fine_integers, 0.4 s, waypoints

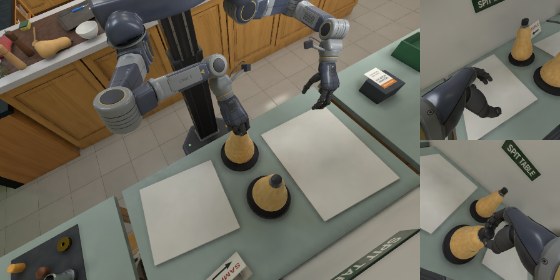R 416 -1 241, 0 0 -100, 100 3 0, 23, tips 13 27 124, 24 65 125, 6 66 125, -9 40 61, -21 40 56. L 440 308 217, -7 -35 -93, -98 18 0, 70, tips 15 -5 124, 24 -89 125, 6 -89 125, -10 -40 66, -21 -39 60. Base. Camera 757 -199 866, -48 11 -87, 45 88 -14
41605,-102,24145,-21912,-22504,-2,2331,1270,2736,12388,2441,6497,12495,595,6637,12545,-949,4008,6146,-2080,3972,5555,44011,30831,21709,18169,-21833,3364,6965,1492,-453,12450,2422,-8917,12540,643,-8919,12499,-962,-3986,6562,-2137,-3869,5956,0,0,0

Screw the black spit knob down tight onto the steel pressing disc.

41591,-91,24193,-25544,-18277,4,738,2040,5692,11247,2235,5267,12134,534,5101,11924,-942,4088,5679,-2107,4050,5234,44004,30855,21716,18166,-21834,3370,6959,1497,-415,12449,2417,-8862,12543,642,-8922,12495,-963,-3990,6576,-2130,-3927,5935,-11,5,-1
